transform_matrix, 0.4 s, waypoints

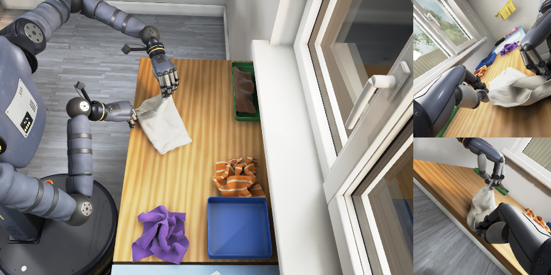R 353 190 780, 19 22 -96, 90 34 26, 0, tips 15 44 124, 20 51 126, 3 47 125, -13 47 122, -28 49 110. L 481 267 839, 22 -50 -84, -33 77 -54, 0, tips 12 -47 121, 22 -51 125, 5 -56 126, -12 -44 120, -28 -49 110. Base. Camera 577 -668 1846, 4 59 -80, 100 0 5
right matrix: -0.383 0.904 0.188 0.353 0.913 0.341 0.223 0.190 0.138 0.257 -0.957 0.780; gripper: 0.000; thumb: 0.015 0.044 0.124; index: 0.020 0.051 0.126; middle: 0.003 0.047 0.125; ring: -0.013 0.047 0.122; little: -0.028 0.049 0.110
left matrix: -0.920 -0.328 0.215 0.481 -0.392 0.773 -0.499 0.267 -0.003 -0.544 -0.839 0.839; gripper: 0.000; thumb: 0.012 -0.047 0.121; index: 0.022 -0.051 0.125; middle: 0.005 -0.056 0.126; ring: -0.012 -0.044 0.120; little: -0.028 -0.049 0.110
base: 0.000 0.000 0.000

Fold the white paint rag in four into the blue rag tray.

right matrix: -0.383 0.904 0.188 0.353 0.913 0.341 0.223 0.188 0.138 0.258 -0.956 0.781; thumb: 0.021 0.081 0.102; index: 0.019 0.027 0.114; middle: 0.006 0.037 0.119; little: -0.028 0.050 0.109
left matrix: -0.920 -0.328 0.216 0.482 -0.393 0.772 -0.499 0.267 -0.003 -0.544 -0.839 0.840; thumb: 0.020 -0.075 0.104; index: 0.019 -0.032 0.115; middle: 0.005 -0.044 0.120; ring: -0.012 -0.045 0.121; little: -0.028 -0.050 0.110
base: 0.000 0.000 0.001
